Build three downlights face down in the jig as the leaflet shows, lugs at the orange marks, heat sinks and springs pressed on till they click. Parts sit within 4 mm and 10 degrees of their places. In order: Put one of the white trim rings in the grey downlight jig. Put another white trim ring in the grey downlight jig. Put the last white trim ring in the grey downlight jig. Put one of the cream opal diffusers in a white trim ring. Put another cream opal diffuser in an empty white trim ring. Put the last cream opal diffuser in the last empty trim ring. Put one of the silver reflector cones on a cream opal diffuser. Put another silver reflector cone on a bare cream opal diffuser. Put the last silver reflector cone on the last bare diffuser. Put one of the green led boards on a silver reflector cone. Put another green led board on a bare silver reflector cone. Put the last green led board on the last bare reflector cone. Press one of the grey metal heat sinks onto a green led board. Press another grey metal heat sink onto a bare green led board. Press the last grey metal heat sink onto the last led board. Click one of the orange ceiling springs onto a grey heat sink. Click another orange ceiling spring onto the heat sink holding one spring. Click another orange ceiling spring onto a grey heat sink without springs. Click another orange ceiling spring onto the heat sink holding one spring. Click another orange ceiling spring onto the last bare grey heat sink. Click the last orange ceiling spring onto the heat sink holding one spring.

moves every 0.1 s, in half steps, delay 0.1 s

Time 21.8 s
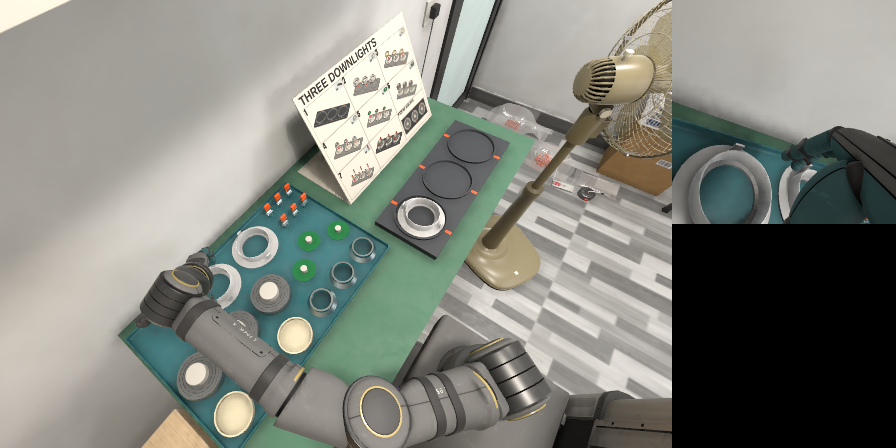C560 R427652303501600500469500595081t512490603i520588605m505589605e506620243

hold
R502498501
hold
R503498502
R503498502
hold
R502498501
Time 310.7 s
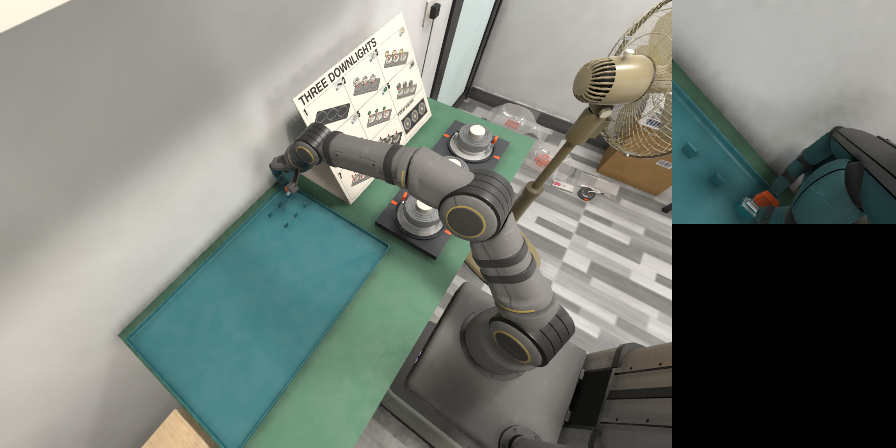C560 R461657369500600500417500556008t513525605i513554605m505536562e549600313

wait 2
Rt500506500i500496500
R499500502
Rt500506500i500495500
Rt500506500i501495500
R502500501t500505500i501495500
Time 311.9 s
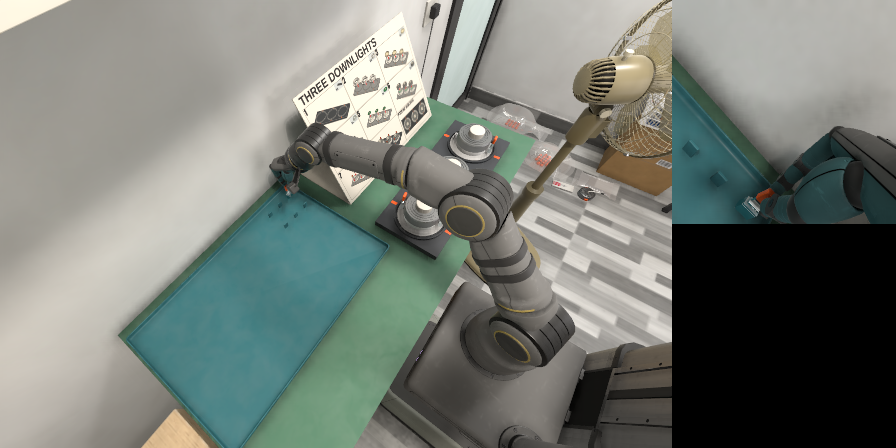C560 R461657369500600500417500556000t513533605i514548606m505536562e548600313

Rt501511496i502489496m500500497
Ri501489496m500500497
R500498500
R500494500m500500497
R500488500
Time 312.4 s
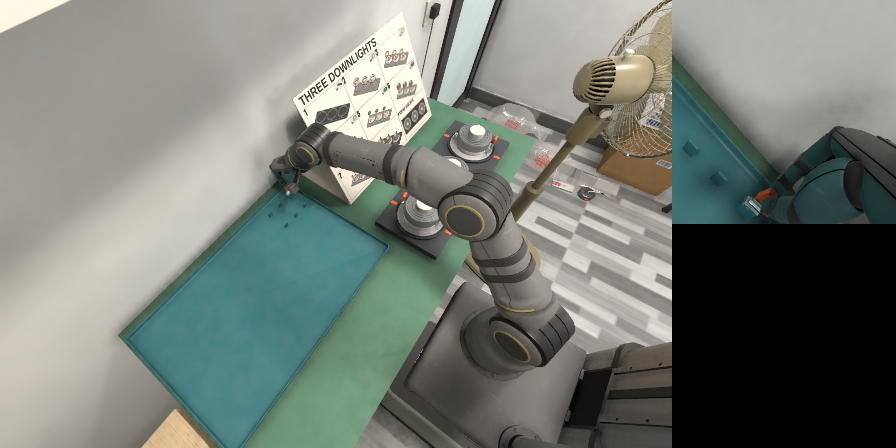C560 R461658369500600500417500556000t513533604i513547605m505537558e548600313

R500482500
R500478500m500500498
R502474501
R502470501
R503466499m500501498
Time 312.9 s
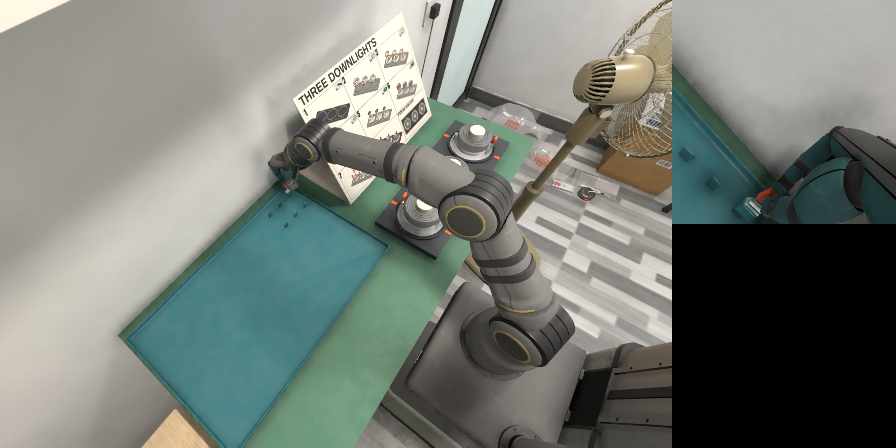C560 R461654369500600500417500556000t513533604i513547605m505537555e549600313

R508454496
R518434488
R539422473
R563422455
R587436438
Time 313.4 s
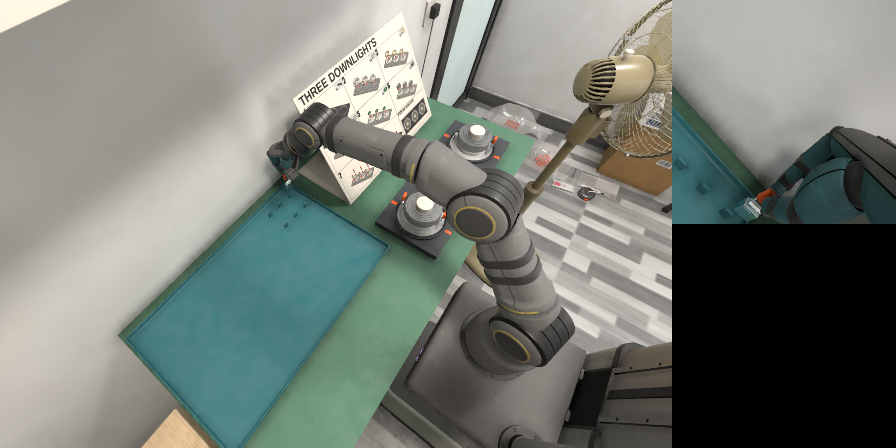C560 R463643367500600500417500556000t513533604i513547605m505538553e551596310

R601456428500502500500
R609476423
R612490421
R614498422498502499500
R616500426
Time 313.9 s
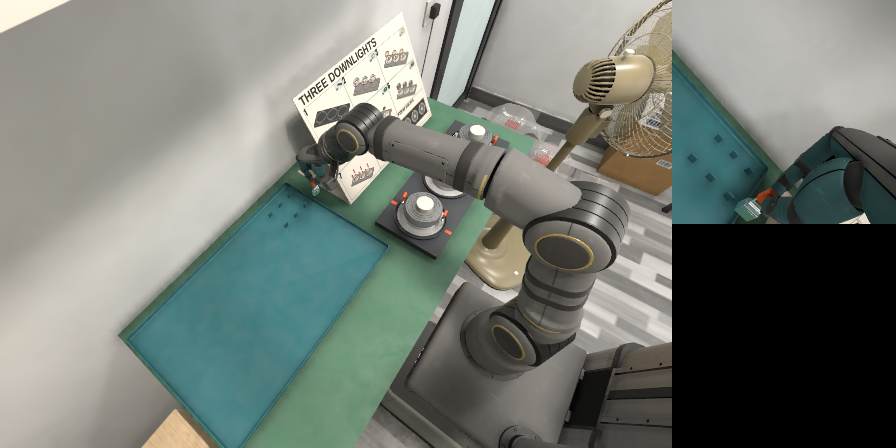C560 R484634352499600501417499556000t513533604i513547605m505538553e569583291

R620500438498502499500
R626500454
R629500482498502499500
R629500516
R620500551498502499500
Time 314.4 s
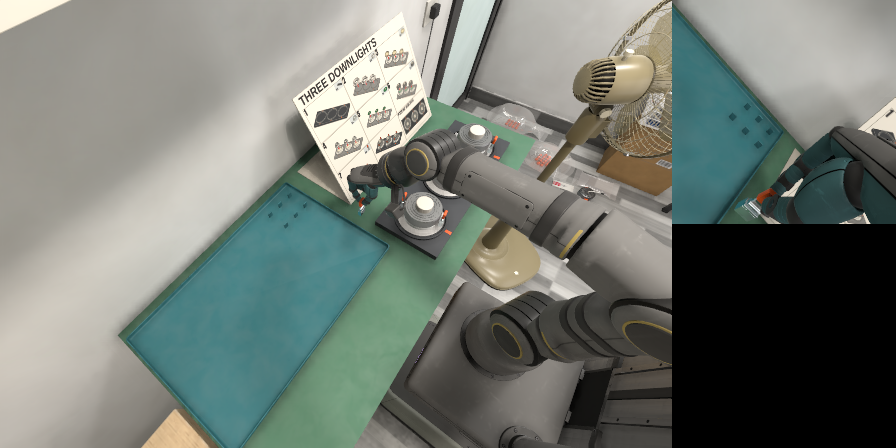C560 R510634339499600501418498557000t513533604i513547605m505538553e584582266

R608502579
R596502597500502500500
R587502611
R582500615
R580500615501502498500
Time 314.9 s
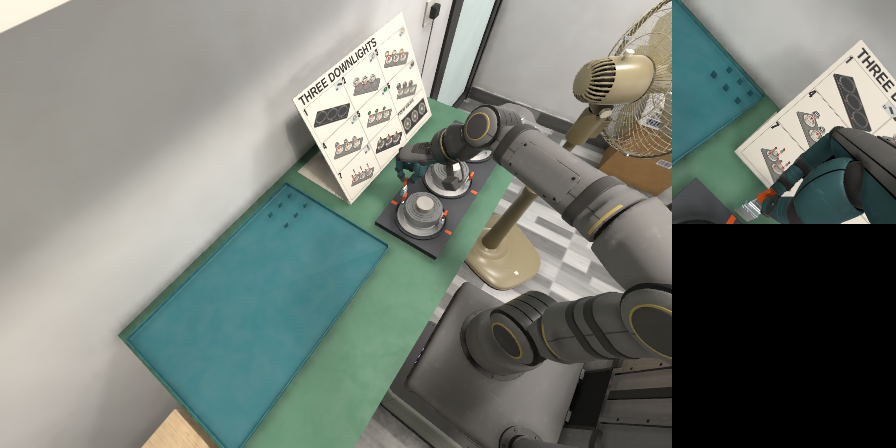C560 R533634355498600500419498558000t513533604i513547605m505538553e585581269

R578500614
R579502612501504498500
R579502612
R579502612
R578500614502502501500
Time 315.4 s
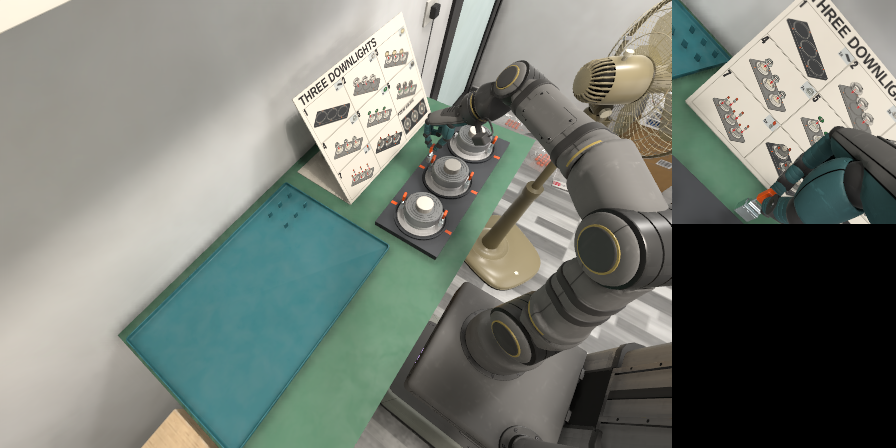C560 R551634379499600500420499560000t513533604i513547605m505538553e579581288

R578502614
R576506613502502501500
R576512613
R570524601
R557538584
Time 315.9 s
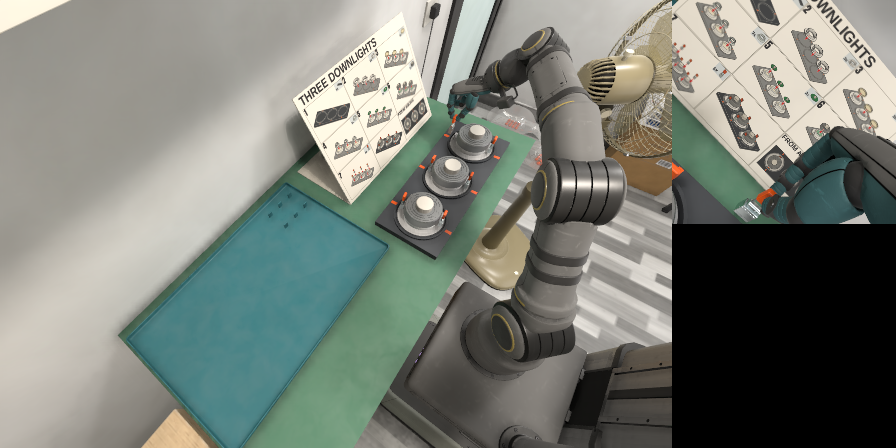C560 R568634404498600500420498560000t513533604i513547605m505538553e577591313

R539544557
R521542530t503511496
R507530512
hold
R498504499
